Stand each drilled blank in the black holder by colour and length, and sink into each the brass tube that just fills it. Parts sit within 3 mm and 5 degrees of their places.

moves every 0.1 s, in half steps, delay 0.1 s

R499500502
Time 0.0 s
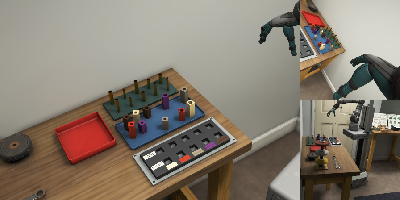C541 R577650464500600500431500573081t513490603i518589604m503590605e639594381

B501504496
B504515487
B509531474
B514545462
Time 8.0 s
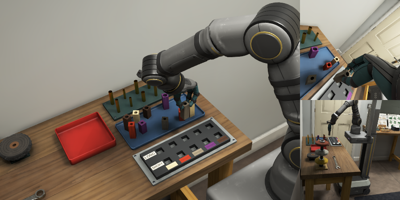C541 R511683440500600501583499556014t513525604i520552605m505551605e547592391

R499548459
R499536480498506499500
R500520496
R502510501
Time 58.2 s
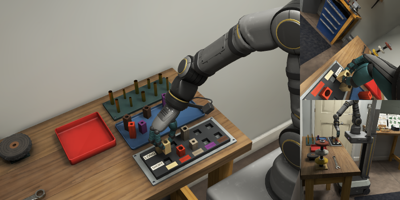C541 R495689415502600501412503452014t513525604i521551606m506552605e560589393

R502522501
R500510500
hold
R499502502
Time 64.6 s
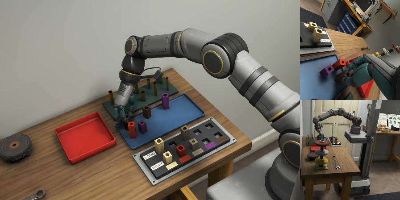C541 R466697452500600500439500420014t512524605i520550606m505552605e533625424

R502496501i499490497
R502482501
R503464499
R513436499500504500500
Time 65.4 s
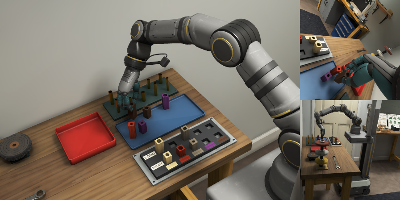C541 R474683451500600500434500425014t512524605i521550606m506552606e538615420

R653488484501534498500
R653506484499534497500
R653516484499534497500
R646526486499534497500
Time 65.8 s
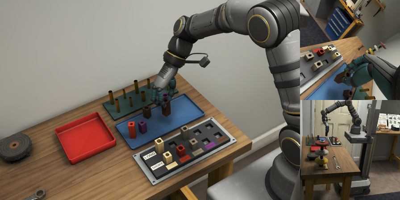C541 R500681449500600501420501440014t512524605i521550606m506552606e554597410

R637530486499532497500
R615534488499526497500
R592534492499520497500
R556532495501512498500
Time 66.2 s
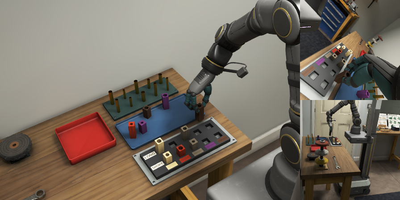C541 R525687446501600500410501457014t512524605i521550606m506552606e565591402

R529528499
R508518501
R502510501
hold
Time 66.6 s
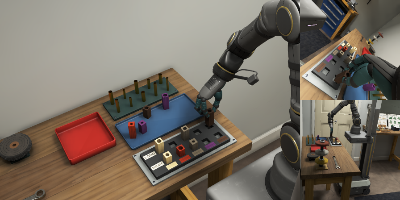C541 R529691446501600501409502460014t512524605i521550606m506552606e565591403

hold
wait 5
R501504503497502501500
R502508501495506502500
R502510501495506502500
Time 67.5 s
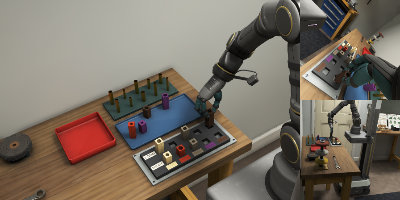C541 R528691445502600501409502460014t512524605i521550606m506552606e565591403

R500510500497504503500
R500508500499502502500
R500508500
R499508502
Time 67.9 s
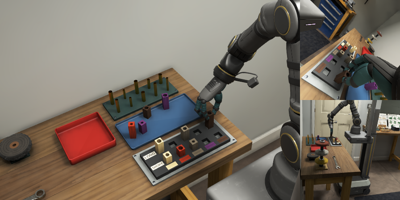C541 R529693445500600498407499462014t512524605i521550606m506552606e565592405

R499510502
R501512503
R502512501
R502510501
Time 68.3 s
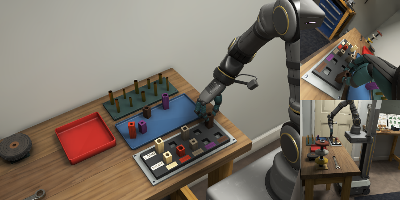C541 R528695445500600498407499462014t512524605i521550606m506552606e565592406

R500508500
Rm500493497
hold
hold
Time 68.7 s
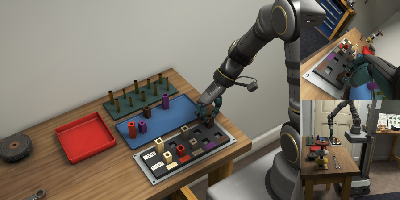C541 R529696445500600498407499462014t512524605i521550606m506552605e565593407

Rt501508498i499495498m499497498
R500498500t500501500i500501500m499500500
R500496500t500499500m500501500
R499494502t500499500i500502500m500502500
R501494503t500498500i500502500m500502500
R501490503t500498500i500503500m500503500
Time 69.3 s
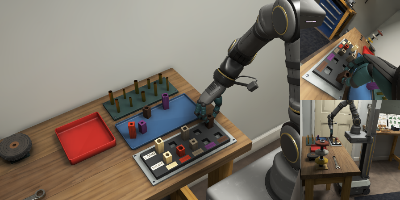C541 R528696445500600498407499462018t512522605i521552606m506554605e565593406

R502482501t501492500i499511500m500508500
R495470502500498500500i499511500m500509500
R469466513500490500500t501495500i499509499m500507500
R438468527500480500500i500503499
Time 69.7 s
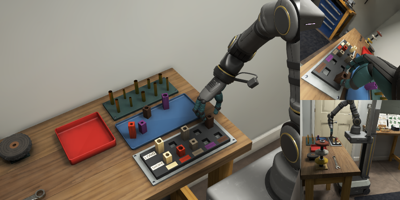C541 R527691446500600498408499461035t513515605i520562606m506563605e565592404

R404478541500470500500
R382488552502462501500
R370498555502458501500
R367504556502458501500t500501500e424578571
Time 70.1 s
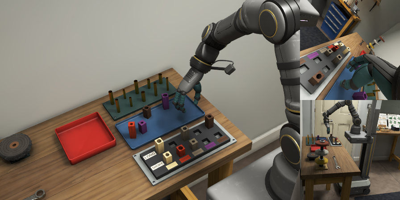C541 R511688453501600499416500445036t513515605i520563605m506564606e560596410

R371510552501460503500e420590565
R381516549501464503500
R404524541501470503500
R427528531502476501500
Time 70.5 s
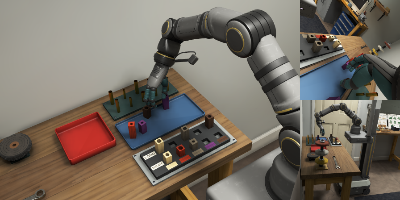C541 R489690462501600499432500427035t513516605i520563605m506564606e546611423

R458530520
R481526510502494501500
R497518503
hold
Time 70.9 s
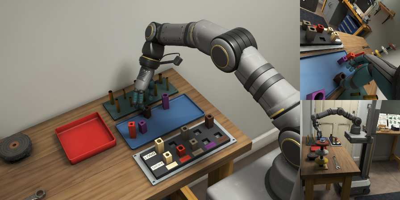C541 R481695465501600500439500421035t513516605i520563605m506564606e539625428

hold
hold
R500510500t500504500i500498500m500497500
R500520500499502502500t500506500i500495500m500494500
R500528500
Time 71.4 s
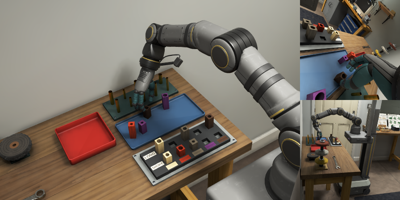C541 R481696465500600500438500421034t513516605i520563605m506563606e539625428

R502524501t500505500i500495500m500494500
R500516500t500505500i500495500m500494500
R500508500t500505500i500495500m500494500
Rt500505500i500495500m500494500
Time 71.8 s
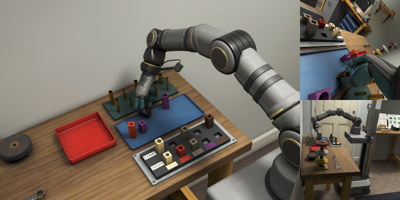C541 R481701465500600499438499422021t513523605i520557605m506556606e539627429

Rt500501500i500495500
Rt500504499i499499500m500498499
R502500501t500509497i499498499m499496498
Rt501515495i499496498m499495497
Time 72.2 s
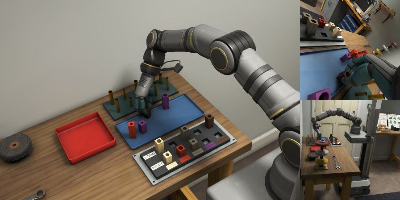C541 R481701465500600499438499422016t513524605i521553606m506552606e539627429

Rt501515495i499494498m499493497
Ri499493498
R503496499m500492497
R503486499
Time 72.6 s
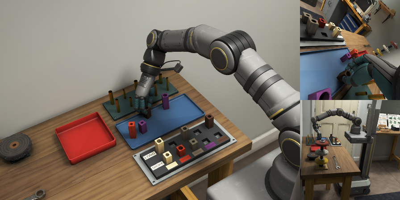C541 R481701465500600500438499422014t513526604i520554605m505553606e539627429

R510470496500502500500
R533448483500506500500
R560432468500510500500
R590424452500516500500
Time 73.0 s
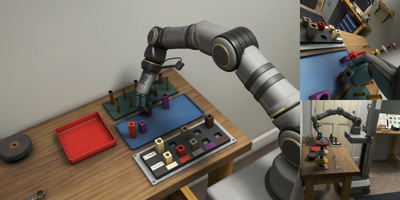C541 R483697464500600500437500422014t513526604i520553605m506552606e540623427

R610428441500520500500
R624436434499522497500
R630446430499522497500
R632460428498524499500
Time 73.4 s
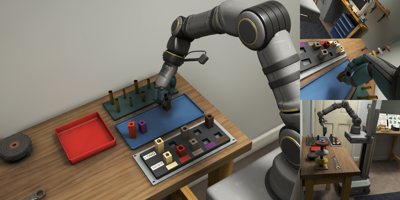C541 R500684455499600500429500430014t513526604i520553605m506552605e553601416

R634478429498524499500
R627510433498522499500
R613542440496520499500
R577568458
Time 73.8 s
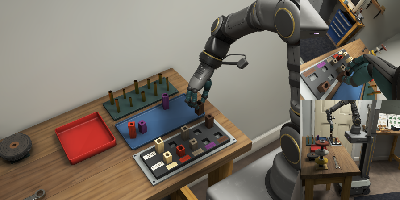C541 R523680442499600500419500441014t513526604i520553605m506552606e565590399

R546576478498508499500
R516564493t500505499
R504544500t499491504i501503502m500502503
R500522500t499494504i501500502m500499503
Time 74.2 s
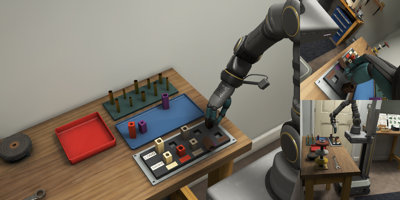C541 R534693436499600499416499446000t514538601i519548604m505545603e567590401

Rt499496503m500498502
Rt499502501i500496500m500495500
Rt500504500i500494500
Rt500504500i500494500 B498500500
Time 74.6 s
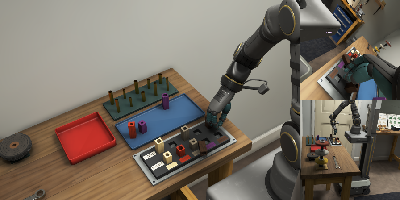C541 R534695436500600499416499446000t513533605i520548606m505544606e566591402

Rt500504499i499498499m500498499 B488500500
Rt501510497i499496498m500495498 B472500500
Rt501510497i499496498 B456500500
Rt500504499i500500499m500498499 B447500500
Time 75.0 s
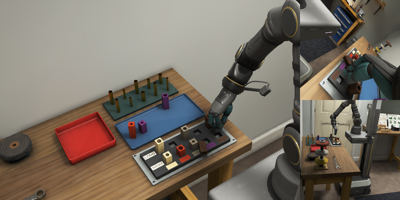C541 R536695433500600499416499446000t513536605i520542606m505542605e569591398

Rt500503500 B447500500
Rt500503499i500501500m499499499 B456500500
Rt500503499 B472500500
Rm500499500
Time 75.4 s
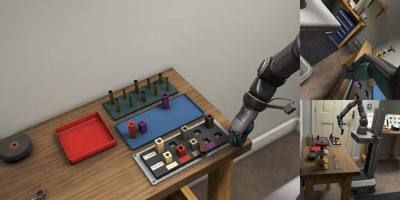C541 R546695414500600500416500446000t512535605i519541605m506542605e579591380

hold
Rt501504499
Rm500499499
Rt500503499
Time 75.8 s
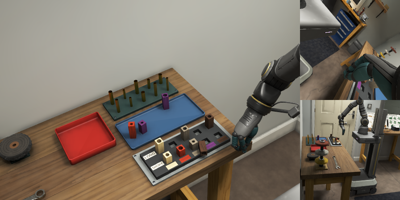C541 R547695412500600499416500446000t512535605i519541605m506542606e580591378

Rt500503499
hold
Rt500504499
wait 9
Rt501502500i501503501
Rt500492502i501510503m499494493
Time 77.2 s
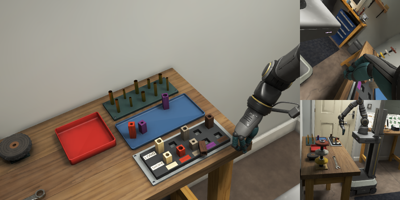C541 R547695412500600499416500446000t512535605i519541605m506542605e580591378

Rt500476502i499531503m498489480
Rt498462499i496537500m499491466
Rt500466498i494534498m500499466
Rt501475496i496520496
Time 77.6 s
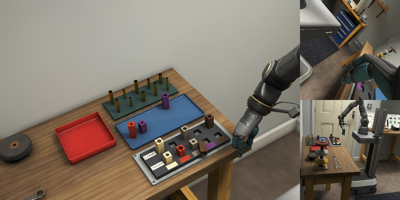C541 R547695412500600499416500446020t512516607i519565609m504532586e580591378

Rt501485497i496514496
Rm501501497
Rm501501498
hold
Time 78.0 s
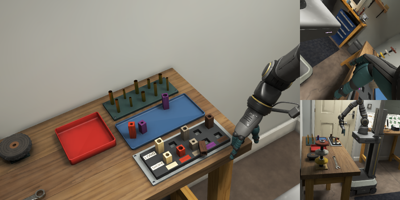C541 R547695412500600499416500446057t513491604i514585605m505536564e580591378

Rm500501499
hold
Ri500503499
hold
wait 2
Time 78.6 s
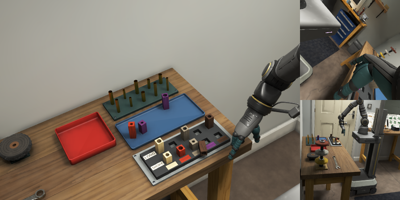C541 R547695412500600499416500446061t513489603i513588604m505537563e580591378

R499494502t500510501i499495501
R497488503500502500500t500515501i499489501
R485482505504508501500t500516501
R474480507506516502500t500513500i500488500
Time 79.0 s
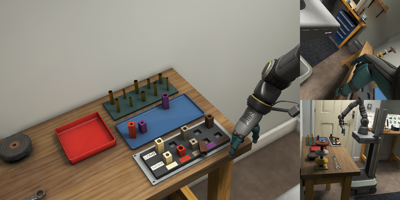C541 R547694412500600500415500447047t513500604i512581605m505537563e580590377

R458482509509524506500t500513500i500487500
R448484511510528506500t500512500i500487500
R441488513511532504500t500506500i500488500
R438492514513532505500i500495500
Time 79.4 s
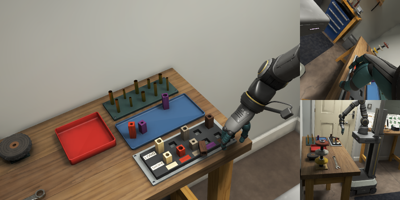C541 R540691414497600505409500459025t513514604i512567605m505537563e580589373

R438498514514534503500t500501500i500496500
R440502515514534503500t500502500
R443508514512532503500i500496500
R448512511512528503500t500501500i500499500
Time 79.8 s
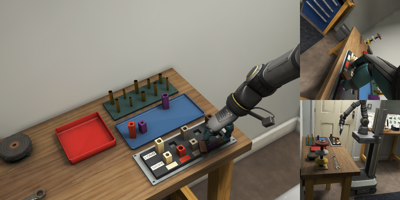C541 R529690417498599514402501479021t513516604i512562605m505537563e579588370

R461520510510522502500t500503500i500497500
R474522507506514500500t500501500i500501500
R488522504
R495516502
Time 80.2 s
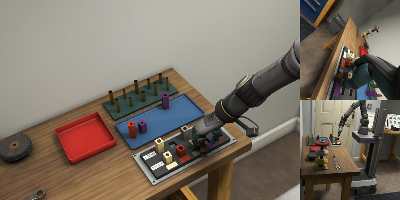C541 R522694418499598519400501492018t513518604i513561605m505537563e577589372

hold
hold
hold
R501506503
R501514503501502503500
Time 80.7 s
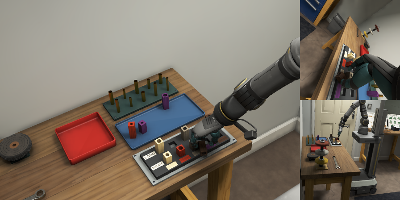C541 R521696418499598519400501492019t513518604i513561605m505537563e576589373

R501524503
R502528501
R502528501
R502524501
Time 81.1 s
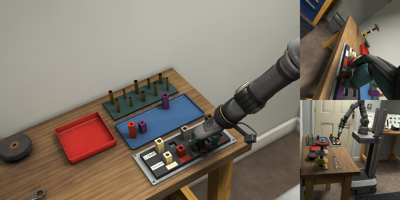C541 R522699419498598520400500493019t513518604i513561605m505537563e576590376

R499516502
R499510502
hold
hold
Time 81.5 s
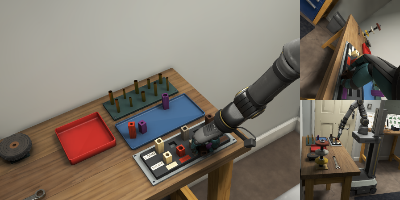C541 R521702419498598520400500493019t513518604i513561605m505537563e575592379

hold
Rt500503500i500497500
Rt500505500i500495500
hold
Rt500505500i500495500
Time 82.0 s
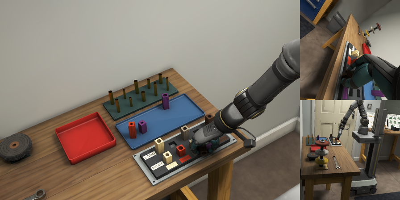C541 R521703419498598520400500493014t513521604i513558605m505537563e574592379

Rt500504500i500495500
Rt500504500i500495500
Rt500504500i501495500
Rt500501499i500498499
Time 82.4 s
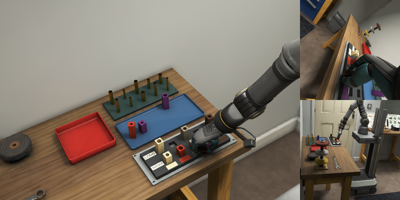C541 R521703419498598520400500493008t513524605i513554606m505537563e574592379

Rt500505498i501494498m500500499
Rt500510497i501491497m500500497
Rt501511497i502490497
Rm500500497
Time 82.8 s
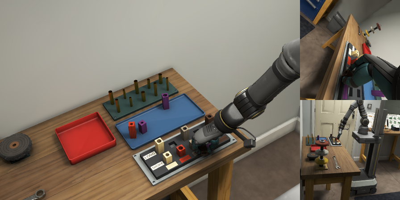C541 R521703419498598520400500493007t513525604i513552605m505537561e574592379

Rm500500497
hold
Ri501490497m500500497
hold
R502498501
